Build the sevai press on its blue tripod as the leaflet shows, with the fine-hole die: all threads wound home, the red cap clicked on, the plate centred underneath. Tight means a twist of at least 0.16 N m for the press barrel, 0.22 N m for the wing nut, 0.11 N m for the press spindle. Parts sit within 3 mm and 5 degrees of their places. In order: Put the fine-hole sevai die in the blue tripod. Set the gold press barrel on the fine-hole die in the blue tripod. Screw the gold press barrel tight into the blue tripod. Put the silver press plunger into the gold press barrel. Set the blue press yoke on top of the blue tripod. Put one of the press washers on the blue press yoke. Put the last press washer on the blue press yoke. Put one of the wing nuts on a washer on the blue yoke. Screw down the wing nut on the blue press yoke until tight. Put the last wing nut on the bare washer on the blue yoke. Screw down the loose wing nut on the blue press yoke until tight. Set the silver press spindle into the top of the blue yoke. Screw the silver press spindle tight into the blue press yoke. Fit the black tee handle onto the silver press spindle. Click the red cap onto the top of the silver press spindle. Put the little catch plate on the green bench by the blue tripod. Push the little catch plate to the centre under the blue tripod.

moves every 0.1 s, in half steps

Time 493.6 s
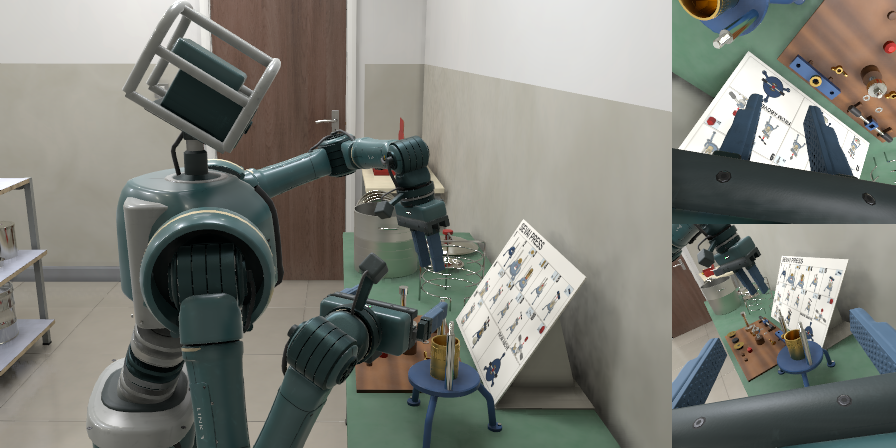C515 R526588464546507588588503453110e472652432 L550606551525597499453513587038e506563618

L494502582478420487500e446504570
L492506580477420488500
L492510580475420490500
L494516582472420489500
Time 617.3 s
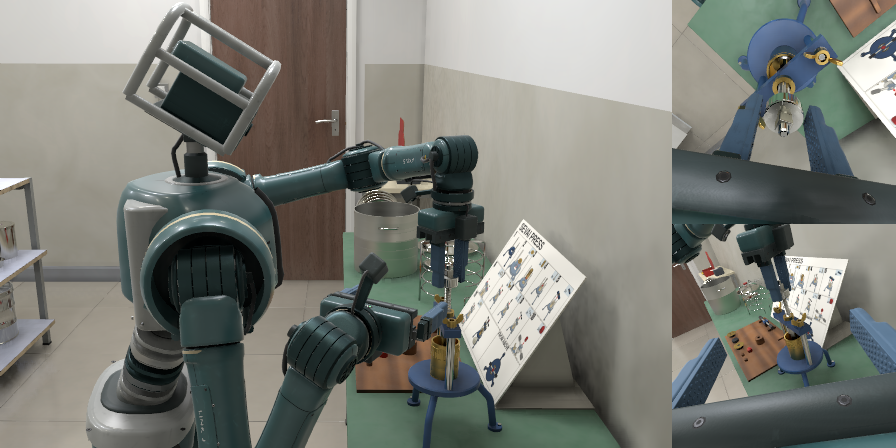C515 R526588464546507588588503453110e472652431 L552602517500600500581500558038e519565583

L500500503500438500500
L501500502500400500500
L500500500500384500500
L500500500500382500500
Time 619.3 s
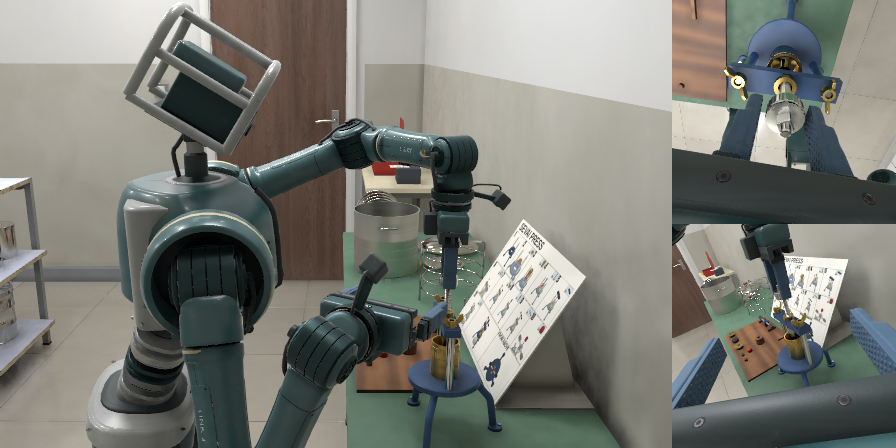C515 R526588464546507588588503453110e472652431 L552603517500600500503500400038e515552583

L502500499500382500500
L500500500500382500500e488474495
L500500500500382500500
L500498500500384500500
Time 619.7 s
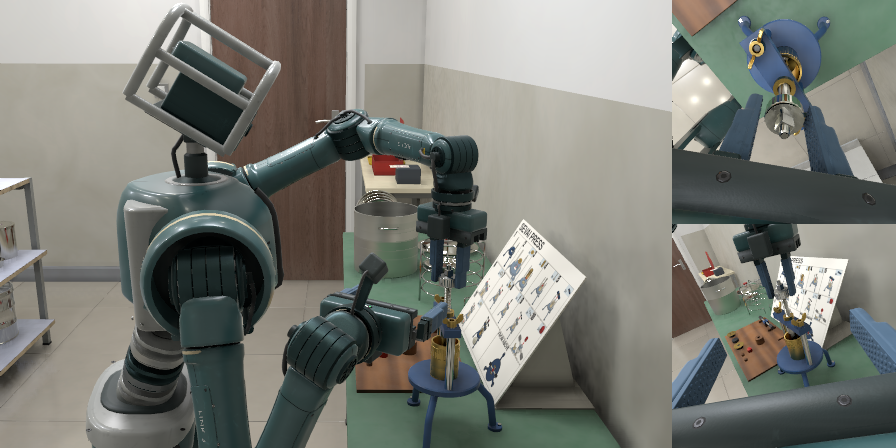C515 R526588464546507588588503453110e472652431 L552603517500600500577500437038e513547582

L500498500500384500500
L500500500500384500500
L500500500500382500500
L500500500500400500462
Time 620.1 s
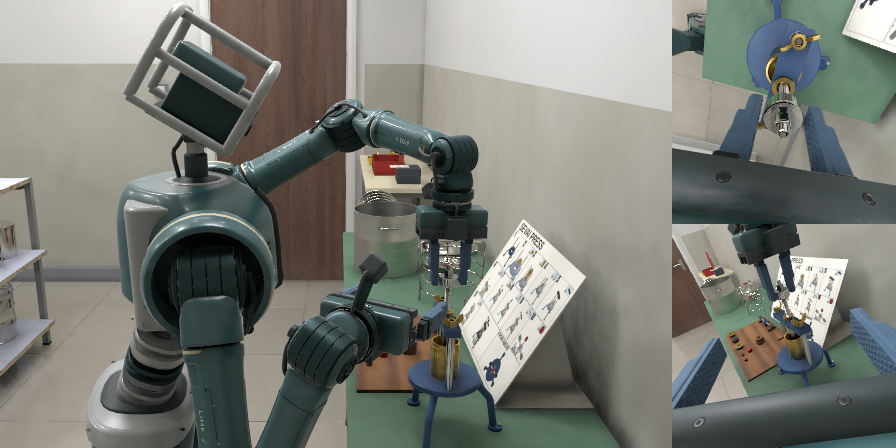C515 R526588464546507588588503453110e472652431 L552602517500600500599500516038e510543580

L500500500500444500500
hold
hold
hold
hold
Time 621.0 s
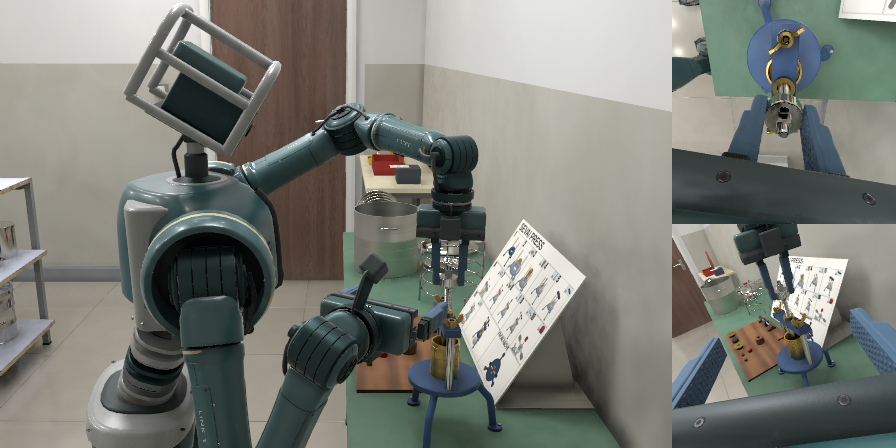C515 R526588464546507588588503453110e473652431 L552603517500600500596500471030e511545581

L500500500500608500500
L500502500500610500500
L500502500500610500500
L500502500500610500500
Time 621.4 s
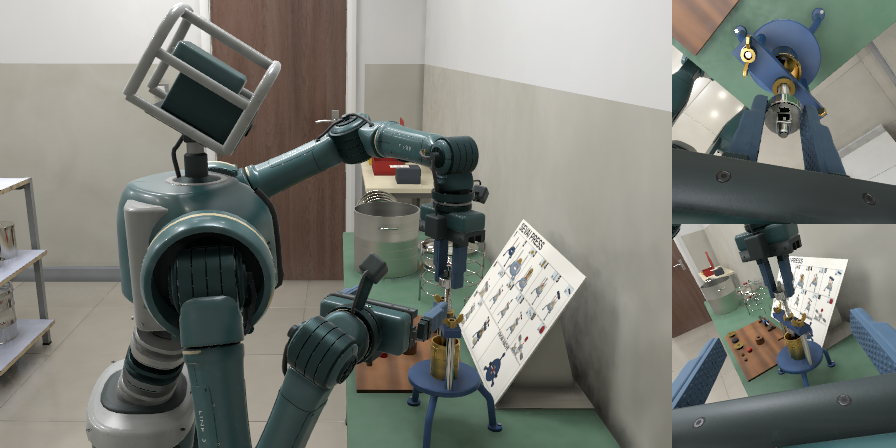C515 R526588464546507588588503453110e473652431 L552603517500600500546500411030e514549582

L498502501500610500500
L498502501500608500500
L498502501500608500500
L498502501500610500500
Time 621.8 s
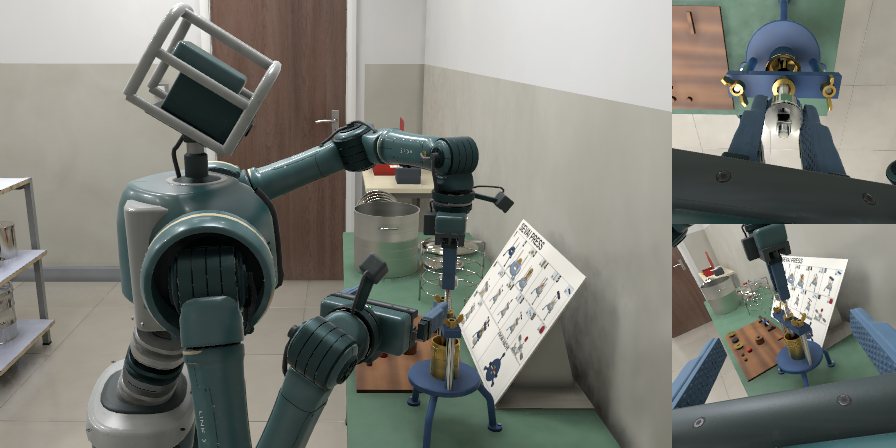C515 R526588464546507588588503453110e472652431 L552603517500600500469500405030e515553583

L498502501500610500500
L500502503500610500500e502510506
L500502503500610500500
L500502503500608500500
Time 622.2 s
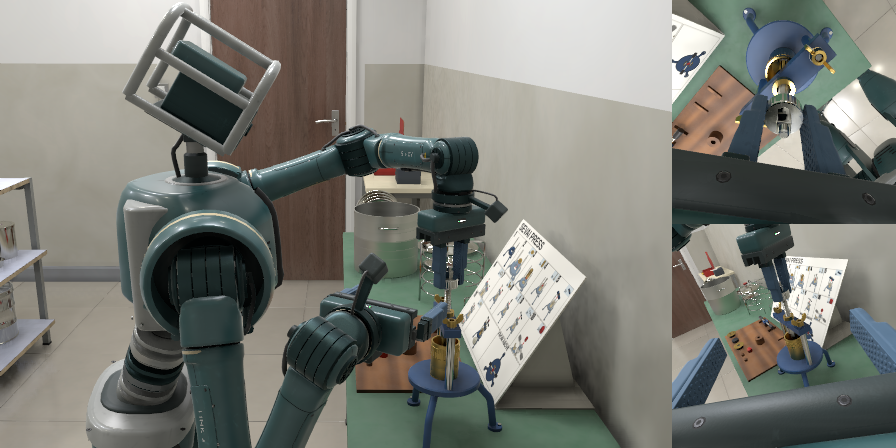C515 R526588464546507588588503453110e472652431 L552603517500600500410500456030e516556583

L500502503500608500500
L500502503500610500500
L500502503500610500500
L501502504500608500500
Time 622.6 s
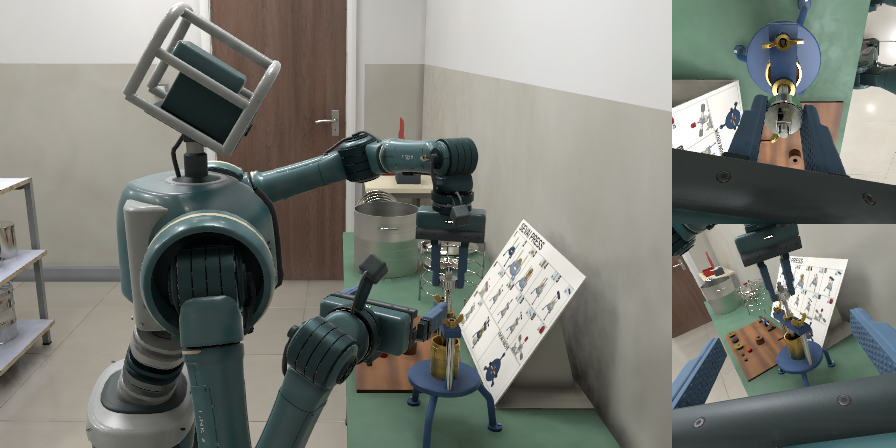C515 R526588464546507588588503453110e472652431 L552603517500600500406500533030e517559583

L501502504500608500500
L501502504500610500500
L501502504500610500500
L501502504500608500500
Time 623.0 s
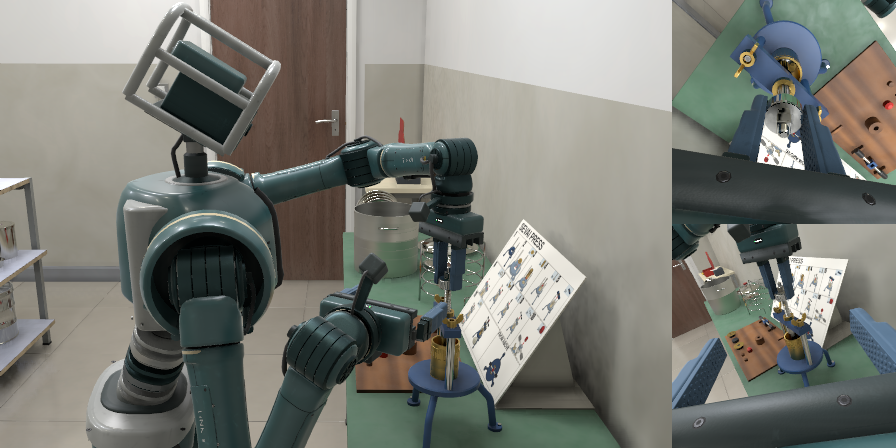C515 R526588464546507588588503453110e472652431 L552603517500600500458500591030e518562583

L503502503500608500500
L503502503500610500500
L503502503500610500500
L503502503500610500500
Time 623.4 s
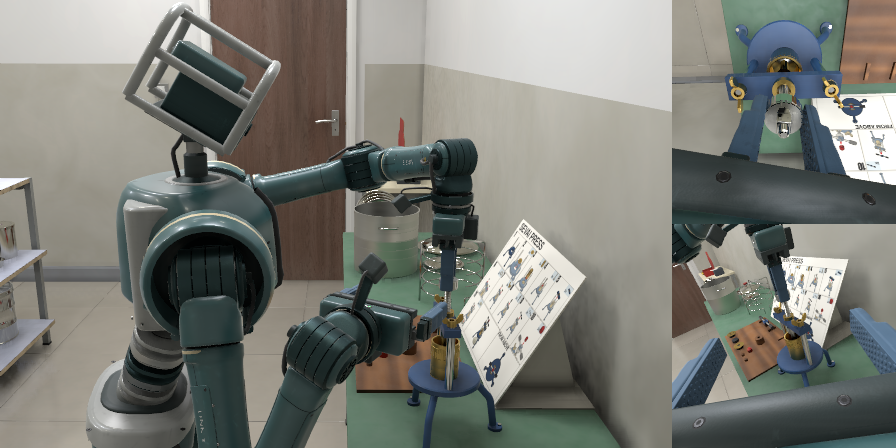C515 R526588464546507588588503453110e472652431 L552604517500600500535500593030e519565583

L501502502500608500500
L501502502500602500500
L501502502500566500500
hold
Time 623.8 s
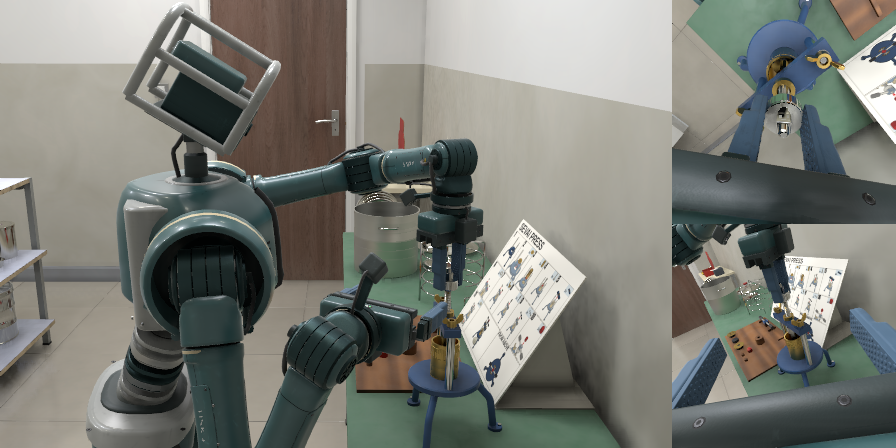C515 R526588464546507588588503453110e472652431 L552604517500600500581500558030e519566583

hold
L501502502500500500500
L501502502500500500514
L501502502500500500508
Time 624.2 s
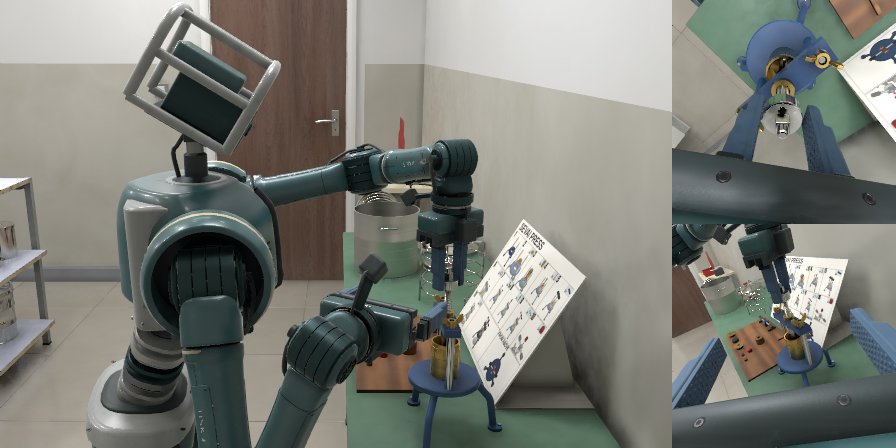C515 R526588464546507588588503453110e472652431 L552604517500600500581500558038e519566583

hold
hold
L499500498500492500500
L499500498500452500500
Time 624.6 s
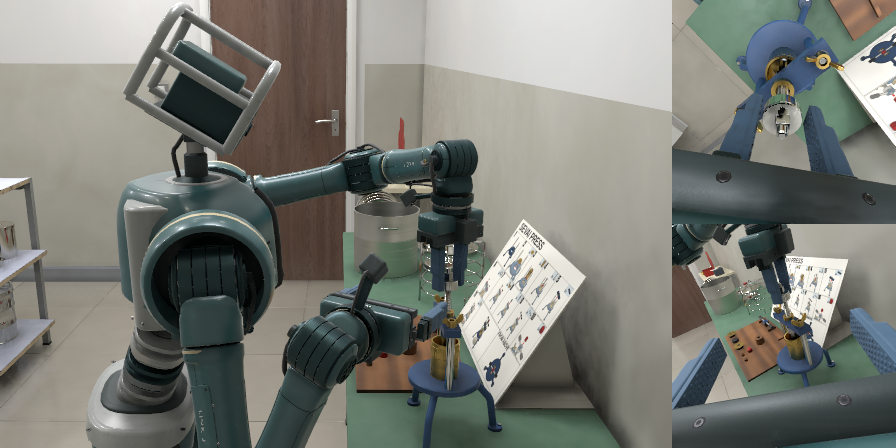C515 R526588464546507588588503453110e472652431 L552604517500600500578500563038e519566583

L500500500500410500500
L500498500500390500500
L500498500500384500500
L500500500500382500500e497484500
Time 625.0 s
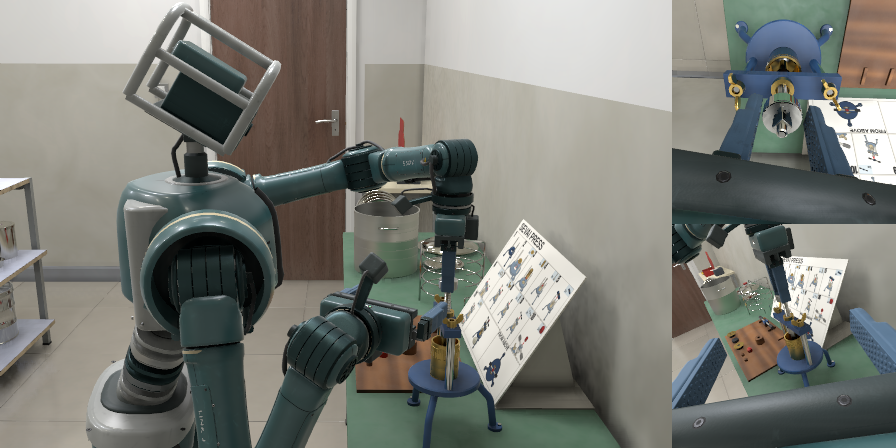C515 R526588464546507588588503453110e472652431 L552604517500600500509500600038e519565583

L500500500500384500500
L500500500500384500500
L500500500500384500500
L502500499500384500500
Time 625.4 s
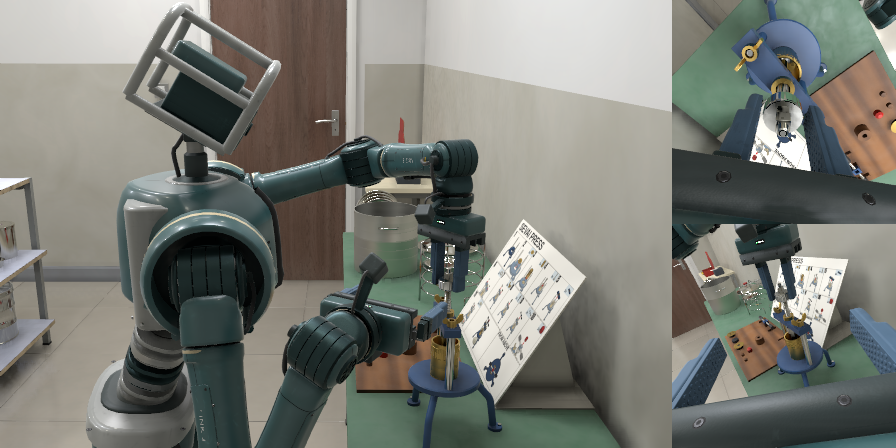C515 R526588464546507588588503453110e472652431 L552604517500600500432500573038e518562583

L500500500500384500500
L500500500500384500500
L500498500499384498500
L500500500499382498500
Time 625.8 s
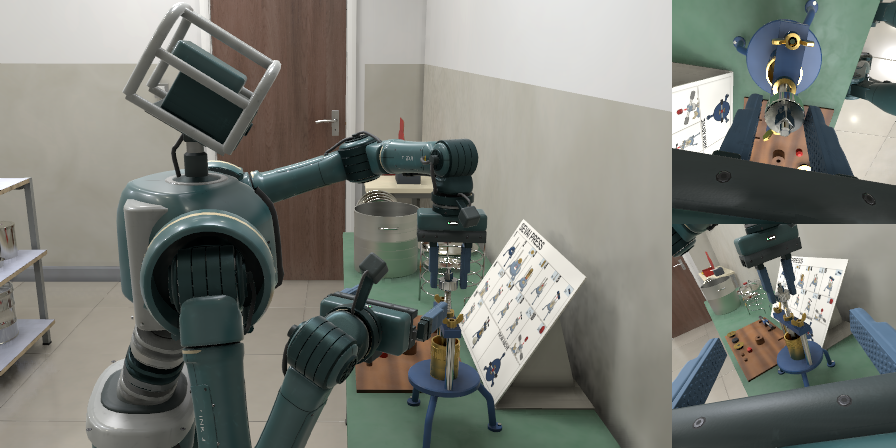C515 R526588464546507588588503453110e472652431 L552604517500600500400500497038e518560583

L500500500500382500500e493480501
L500500500500384500500
L500498500500384500500
L500500500500384500500
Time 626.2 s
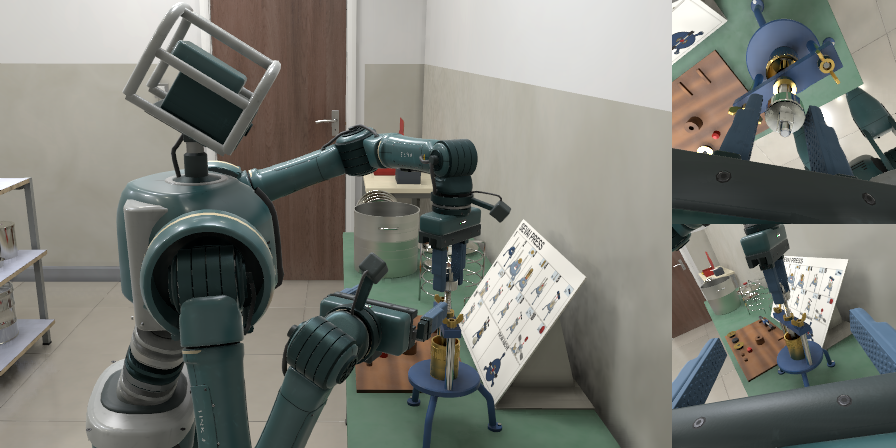C515 R526588464546507588588503453110e472652431 L552604517500600500436500423038e516556583

L500500500500384500500
L499500498500384500500
L500500500500384500500
L500500500500384500500
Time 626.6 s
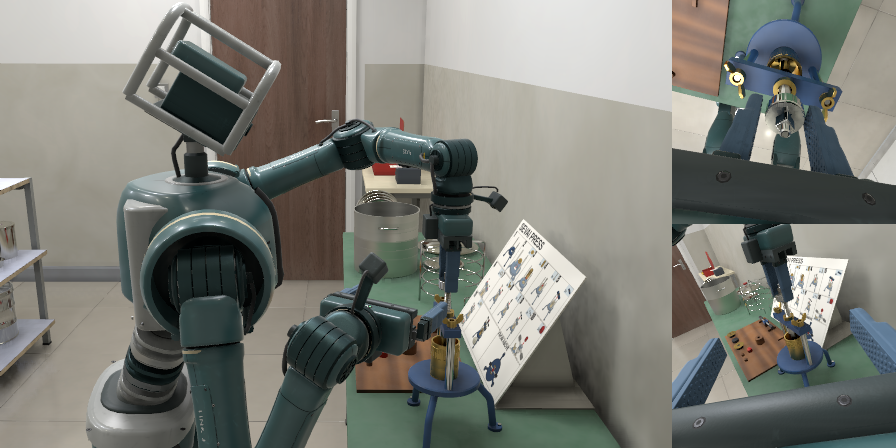C515 R526588464546507588588503453110e472652431 L552604517500600500515500401038e515553583

L500500500500384500500
L500498500500384500500
L500500500500382500500e489474493
L500500500500382500500
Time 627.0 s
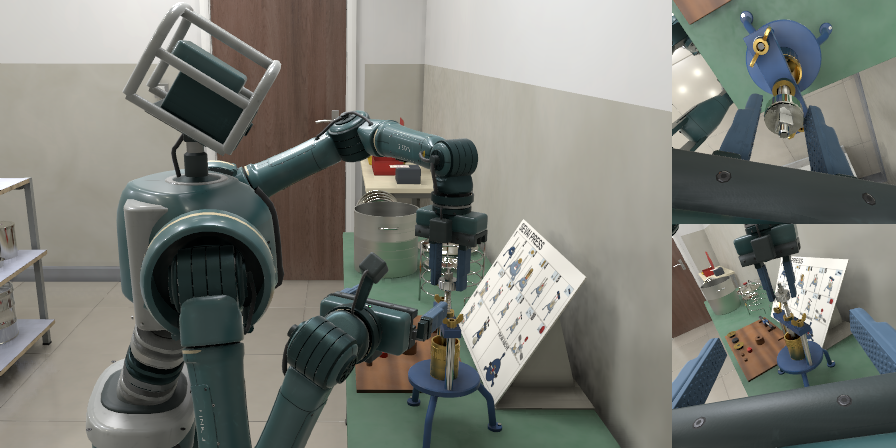C515 R526588464546507588588503453110e472652431 L552604517500600500585500447038e513548582

L499500498500384500500
L500500500500384500500
L500500500500392500462
L500500500500430500500
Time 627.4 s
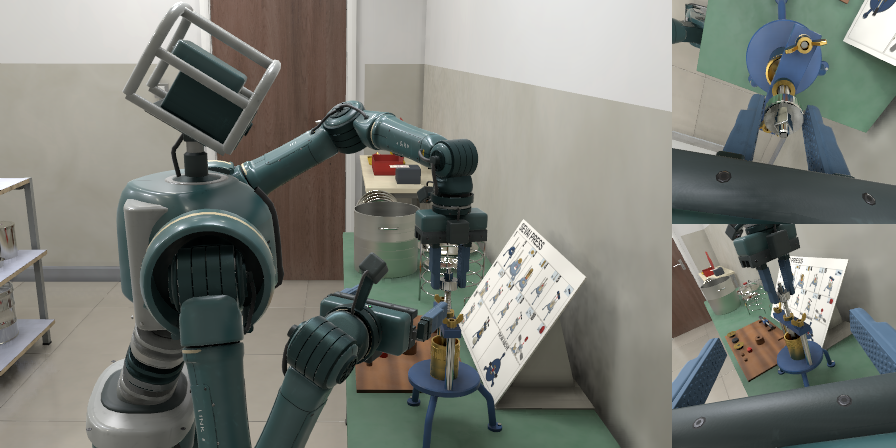C515 R526588464546507588588503453110e472652431 L552604517500600501597500522031e511543580

hold
hold
hold
hold
L500500500500544500500
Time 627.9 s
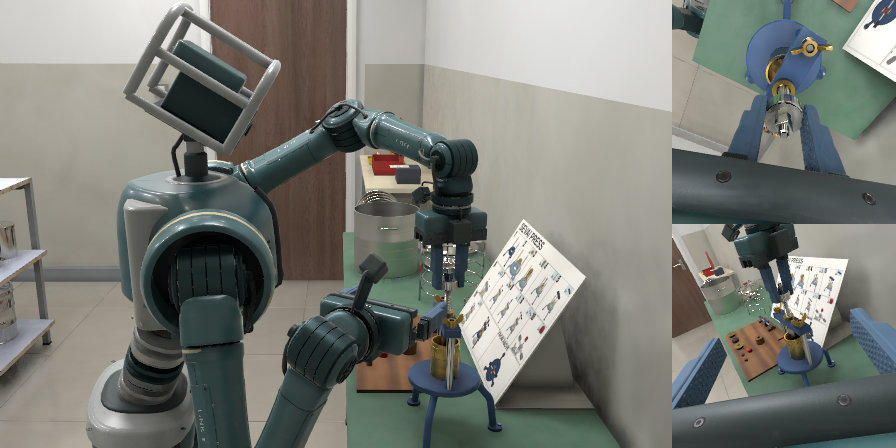C515 R526588464546507588588503453110e472652431 L552604517500600501597500524030e511543580

L500500500500588500500
L500500500500608500500
L500500500500608500500
L500500500500608500500
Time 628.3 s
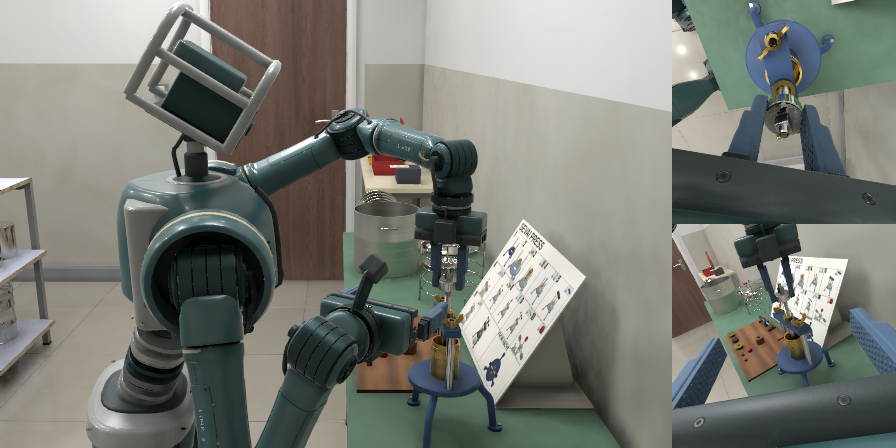C515 R526588464546507588588503453110e472652431 L552604517501600500586500450030e513547582

L500500500500608500500
L500500500500608500500
L498500501500610500500
L498500501500610500500
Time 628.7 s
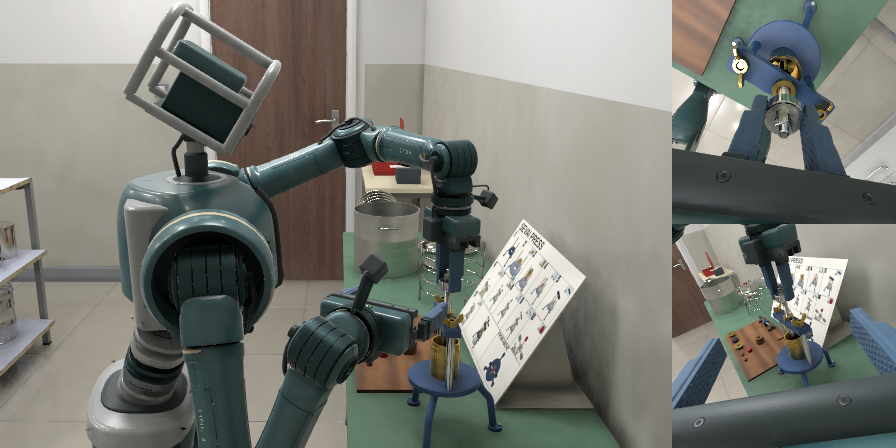C515 R526588464546507588588503453110e472652431 L552604517501600500525500403030e515552583

L498500501501608502500
L498502501501608502500
L498502501500608500500
L498502501501610502500
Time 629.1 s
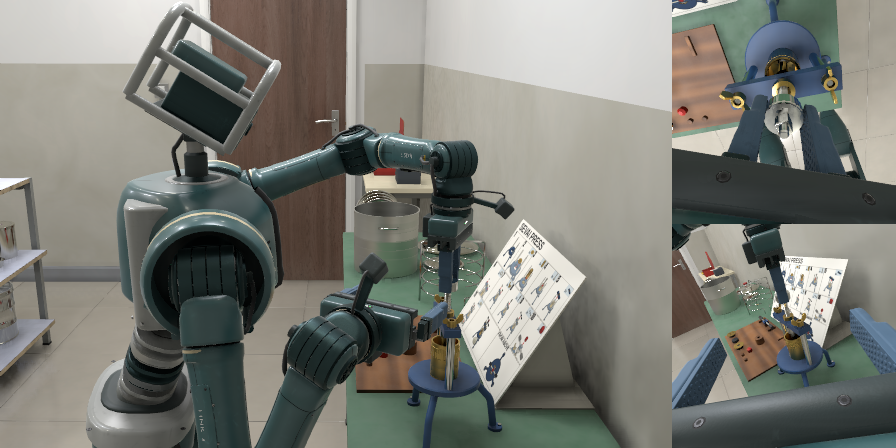C515 R526588464546507588588503453110e472652431 L552604517500600500449500414030e516556583

L500502503501610502500
L500502503500608500500
L500502503500608500500
L500502503500608500500
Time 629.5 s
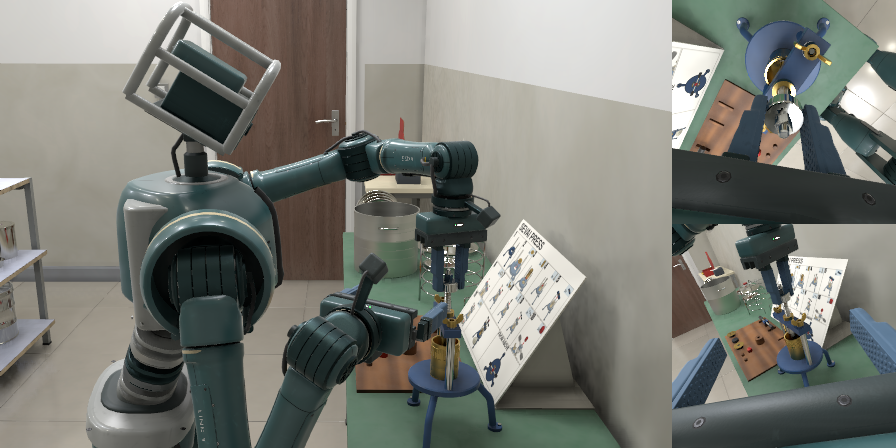C515 R526588464546507588588503453110e472652431 L552605517500600500403500477030e517559583

L500502503502608499500
L500502503502608499500e501506502
L501502504500610500500
L501502504500610500500
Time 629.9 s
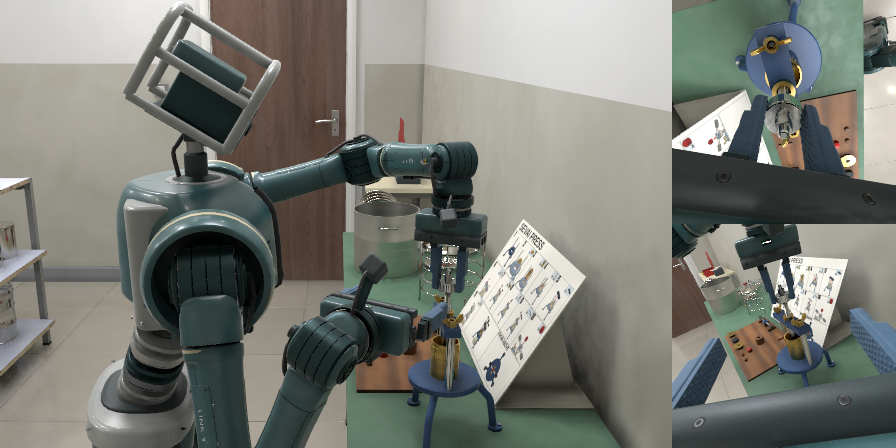C515 R526588464546507588588503453110e472652431 L552605517500600500415500553030e518561583

L501502504500608500500
L501502504500608500500
L503502503500608500500
L503502503500608500500
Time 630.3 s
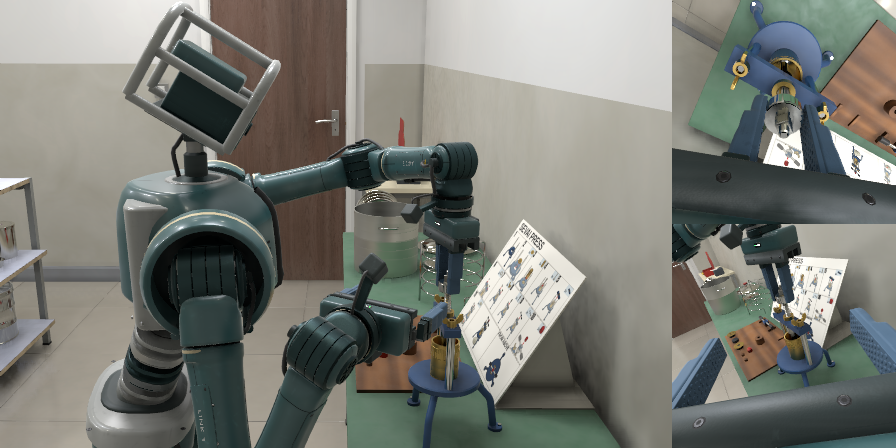C515 R526588464546507588588503453110e472652431 L552605517500600500478500598030e519564583

L503502503500608500500
L503502503500610500500
L501502502500610500500
L501502502500608500500
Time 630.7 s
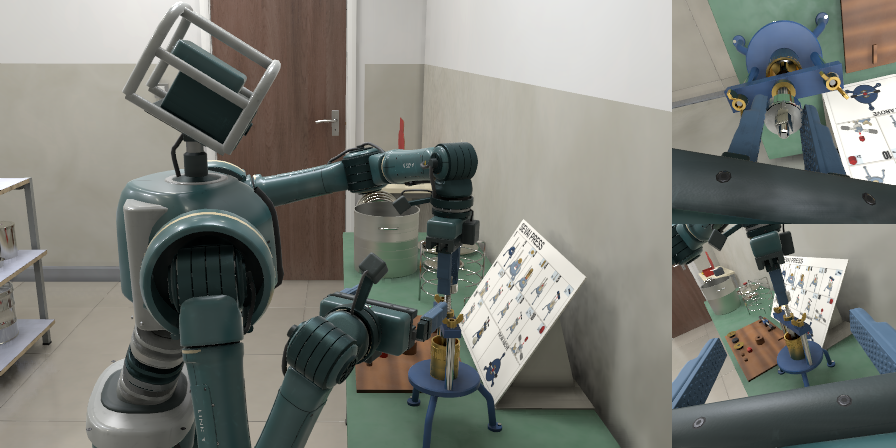C515 R526588464546507588588503453110e472652431 L552605517500600500554500584030e519566583

L501502502500600500500
L501502502500564500500
L501502502500526500500
hold
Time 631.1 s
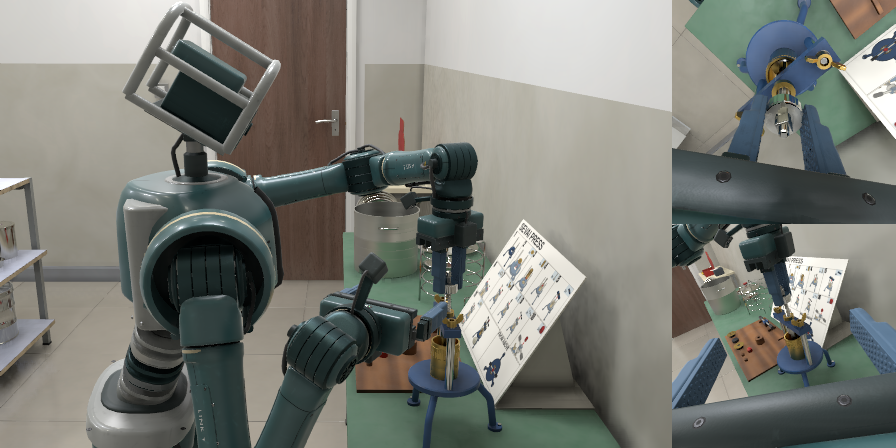C515 R526588464546507588588503453110e472652431 L552605517500600500582500557030e519567583

hold
L501502502500498500514
L501502502500498500508
hold
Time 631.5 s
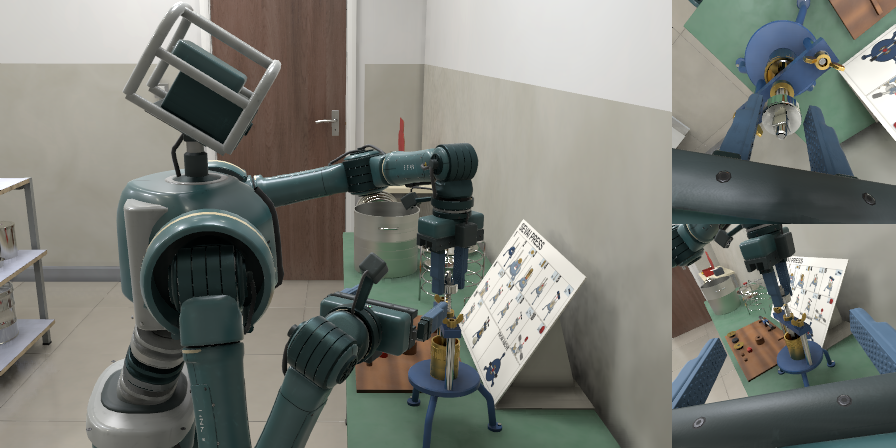C515 R526588464546507588588503453110e472652432 L552606518500600500582500558038e519567583

hold
L499498498500492500500
L499498498500454500500
L500500500500410500500
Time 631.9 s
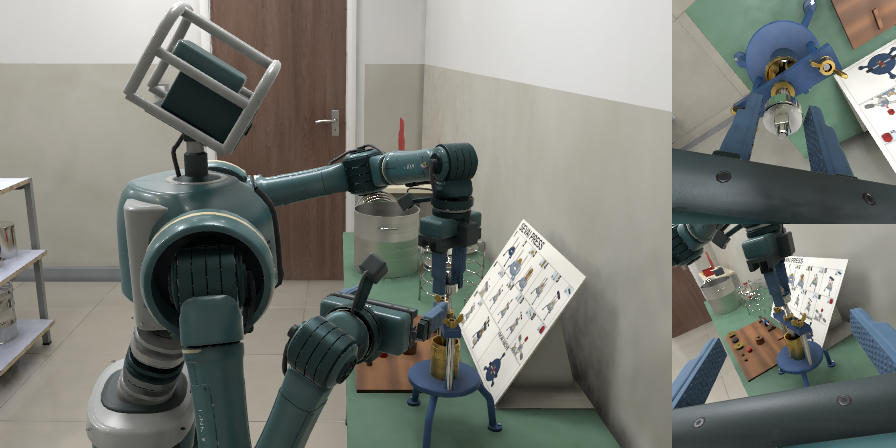C515 R526588464546507588588503453110e472652431 L552605517500600500567500574038e519567583

L500500500500388500500
L500500500500384500500
L500500500500384500500
L500500500500384500500
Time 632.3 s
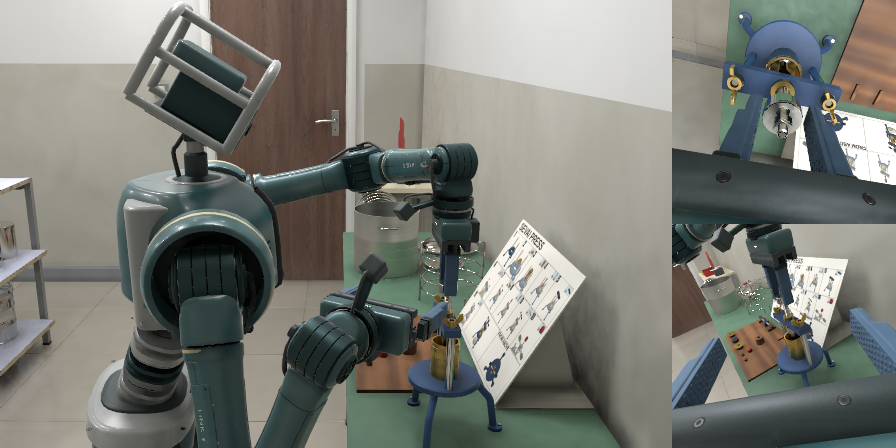C515 R526588464546507588588503453110e472652431 L552605517500600500489500599038e519565583

L500500500500384500500e496484501
L500500500500382500500
L500500500499382498500
L500500500500384500500
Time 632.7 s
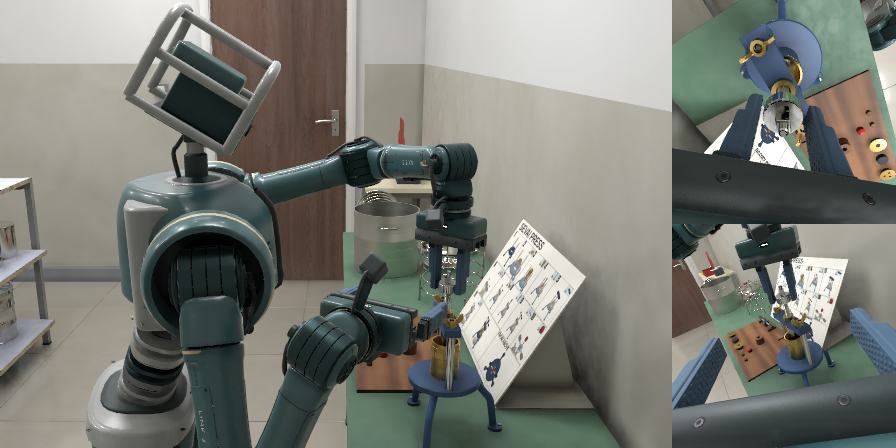C515 R526588464546507588588503453110e472652431 L552605517500600500418500557038e518562584

L500500500500384500500
L502500499500384500500
L500500500500384500500
L500498500500384500500
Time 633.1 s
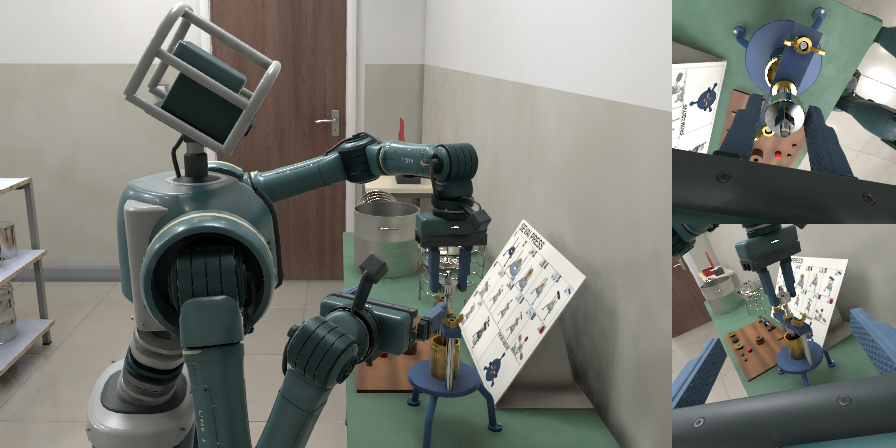C515 R526588464546507588588503453110e472652431 L552605517500600500403500477038e517560584

L500500500500384500500
L500500500500384500500
L500500500500382500500
L500500500500382500500e493476498
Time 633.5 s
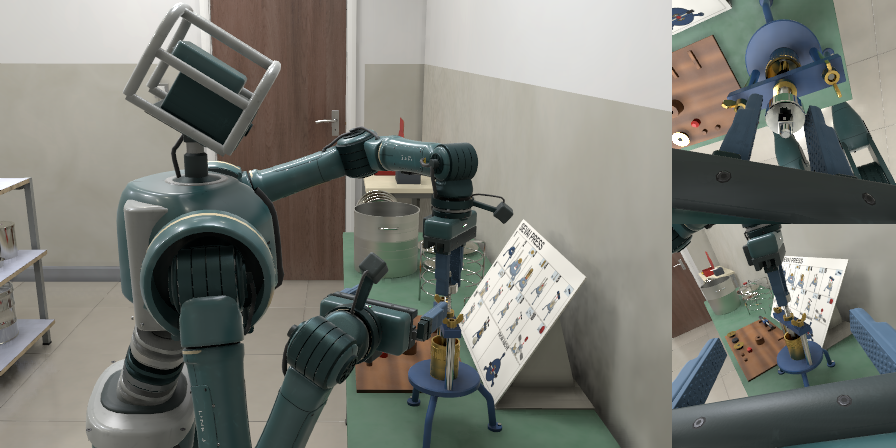C515 R526588464546507588588503453110e472652431 L552606517500600500454500411038e517557584

L500500500500384500500
L500498500500384500500
L500500500500384500500
L500500500500384500500
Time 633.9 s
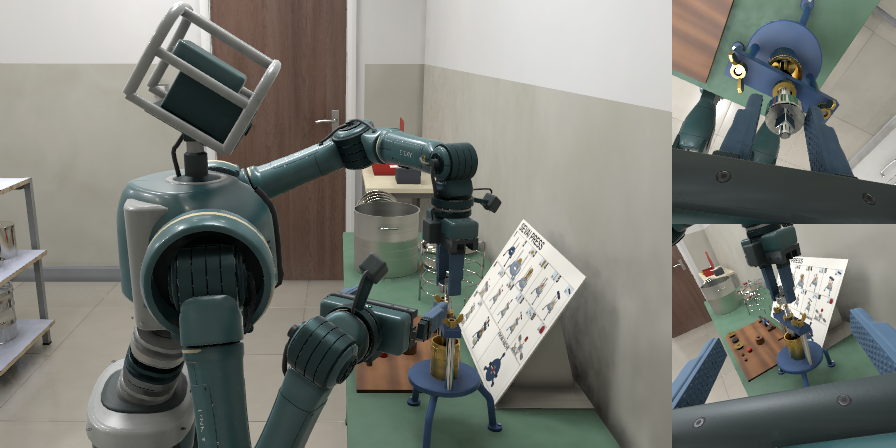C515 R526588464546507588588503453110e472652432 L552605517500600500536500407038e515552583

L500500500500384500500
L500500500500384500500
L499500498500384500500
L500498500500384500500
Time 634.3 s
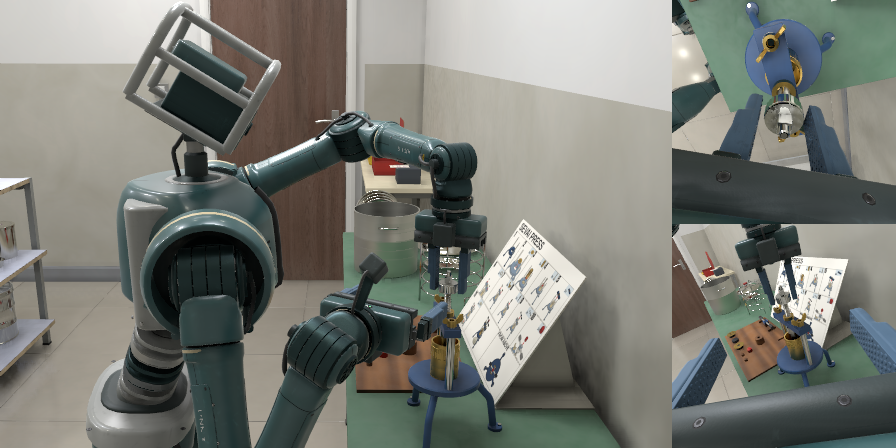C515 R526588464546507588588503453110e472652432 L552606517500600500594500465038e513548582

L500500500500382500500
L500500500500390500462
L500500500500430500500
hold
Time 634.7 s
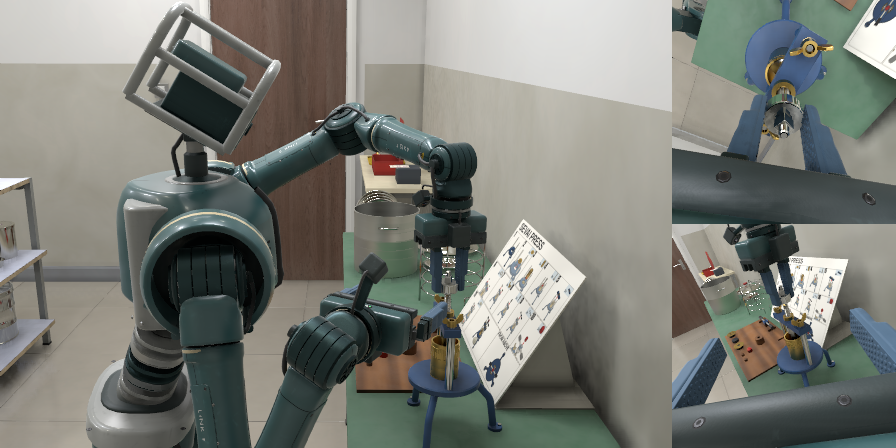C515 R526588464546507588588503453110e472652432 L552605517501600500596499527031e511544581

hold
hold
hold
L500500500500544500500
L500500500500588500500
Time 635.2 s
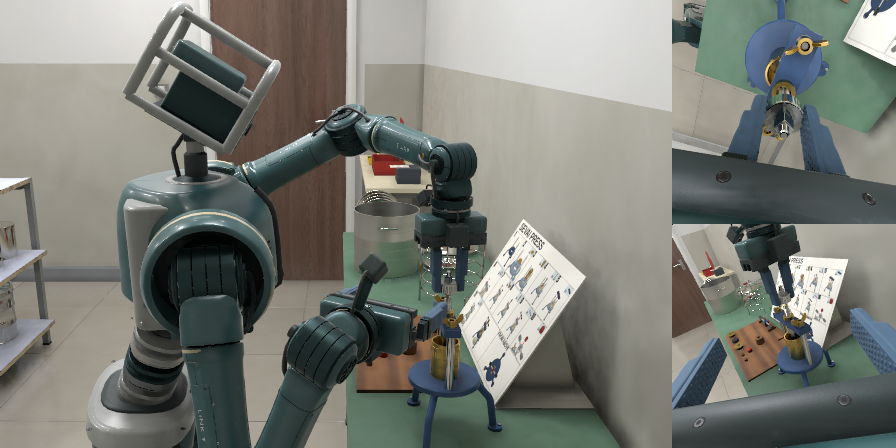C515 R526588464546507588588503453110e472652431 L552606517501600500600499506030e512545581

L500500500500608500500
L500500500500608500500
L500500500501608502500
L500500500501608502500
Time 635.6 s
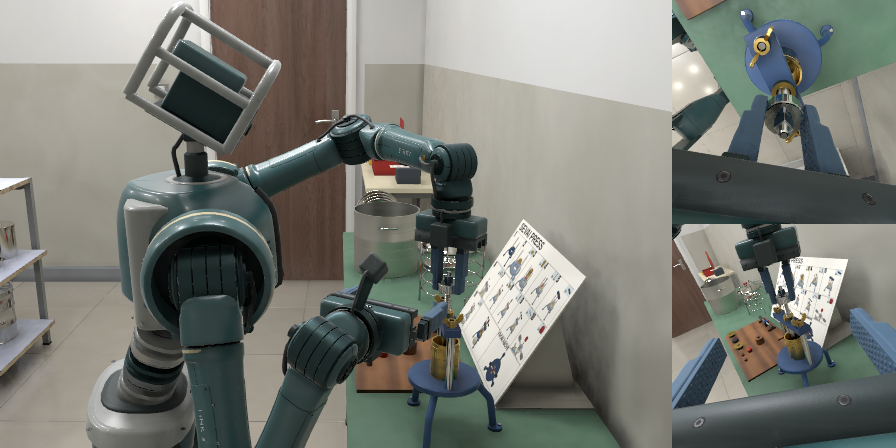C515 R526588464546507588588503453110e472652431 L552606517501600500575500433030e514550582

L500500500500608500500
L498502501500608500500
L498502501501610502500
L498502501501610502500
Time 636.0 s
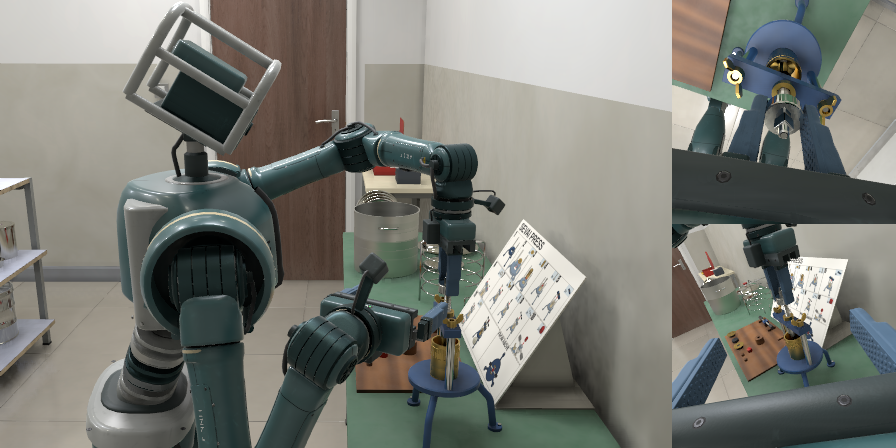C515 R526588464546507588588503453110e472652431 L552606517500600500505500400030e516554583

L498502501500608500500
L498502501500608500500
L500502503502610499500e503508500
L500502503502610499500
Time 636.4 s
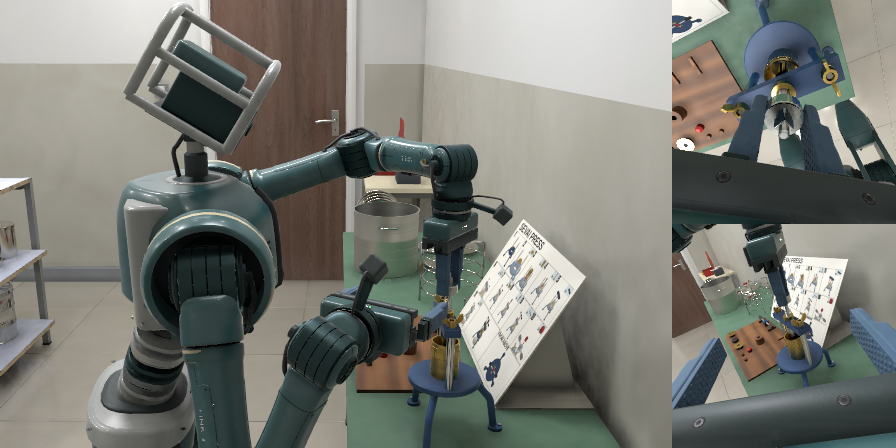C515 R526588464546507588588503453110e472652431 L552606517500600500432500427030e517557584

L500502503502608499500
L500502503502608499500
L500502503502608499500
L500502503502608499500
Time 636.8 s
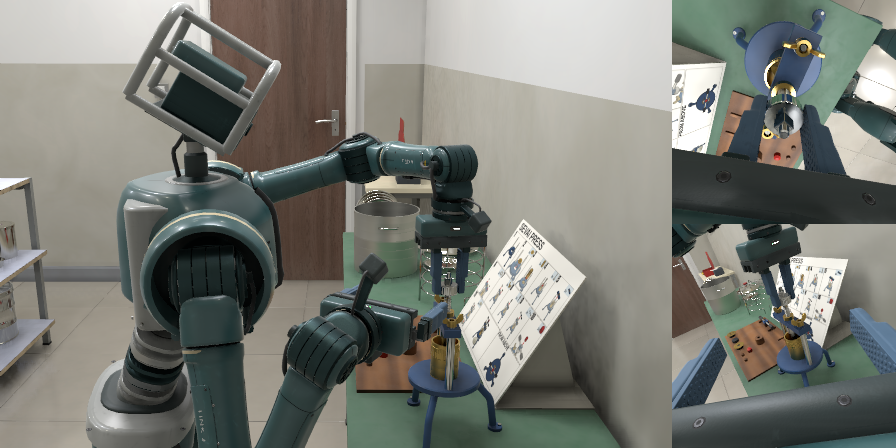C515 R526588464546507588588503453110e472652431 L552606517500600500400500496030e518560584

L501502504502608499500
L501502504502610499500
L501502504502610499500
L501502504502608499500
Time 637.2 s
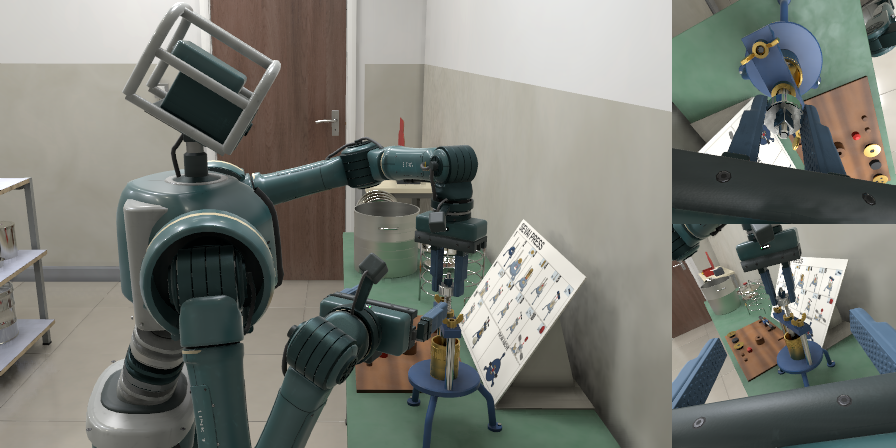C515 R526588464546507588588503453110e472652431 L552606517500600500427500569030e518563584

L501502504500608500500
L503502503500608500500
L503502503500608500500
L503502503500608500500
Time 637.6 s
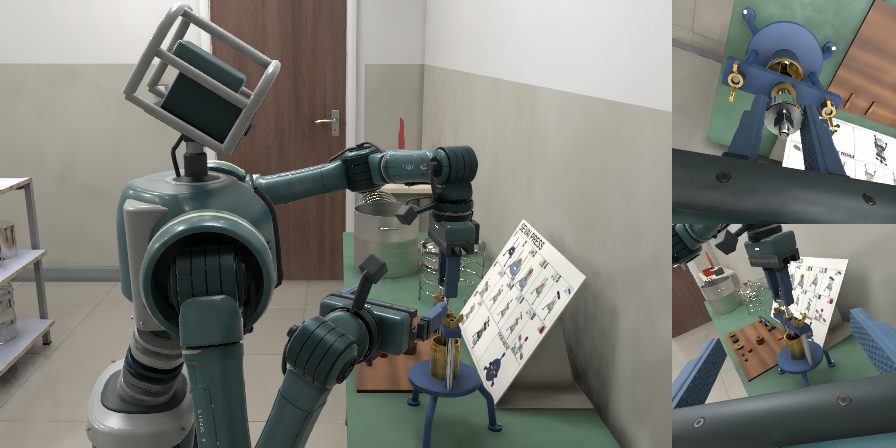C515 R526588464546507588588503453110e472652431 L552606517500600500498500600030e519565583

L503502503500610500500
L501502502500610500500
L501502502500608500500
L501502502500600500500
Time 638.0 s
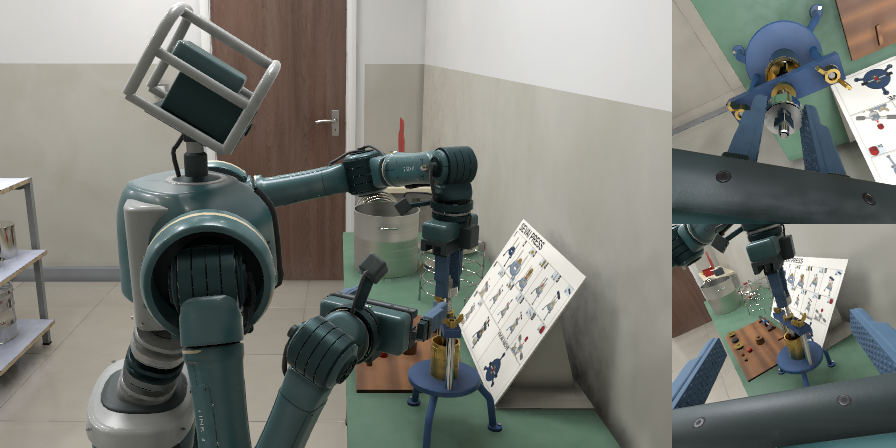C515 R526588464546507588588503453110e472652431 L552607517500600500569500572030e519567583

L501502502500564500500
L501502502500526500500
hold
hold
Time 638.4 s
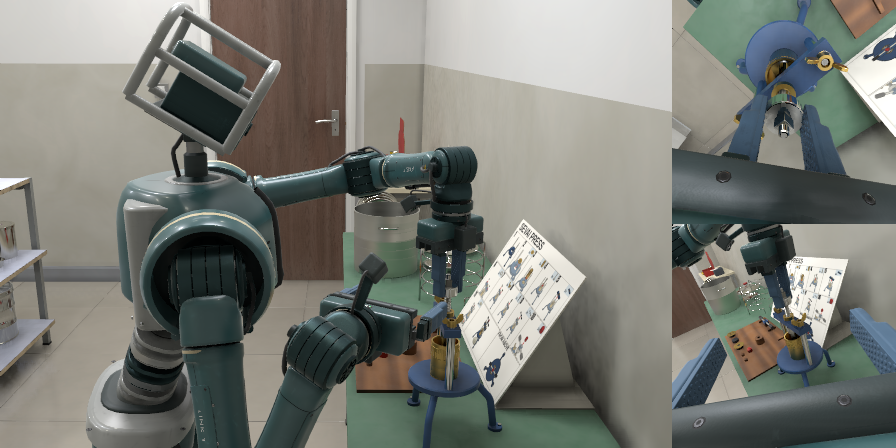C515 R526588464546507588588503453110e472652431 L552607517500600500582500557030e519568583

L501502502500498500514
L501502502500498500508
hold
hold
